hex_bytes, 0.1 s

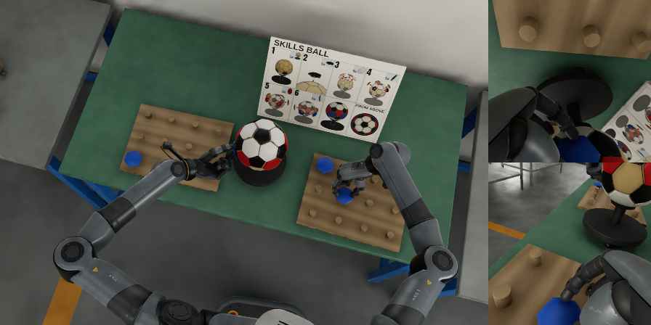R 324 1506 417, -6 91 -41, -96 6 26, 20, tips 16 21 123, 26 71 125, 6 44 67, -13 40 59. L -39 1398 515, 85 -14 51, -28 -94 21, 20, tips 16 -21 123, 26 -71 125, 6 -45 64, -13 -42 57. Base. Camera 2334, 0 95 33, 100 0 0

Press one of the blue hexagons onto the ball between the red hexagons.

800800800800800800F2A8008008008008008008008008008008008008038008087FB80D802F1D800800800800800800800800800800800800800800800
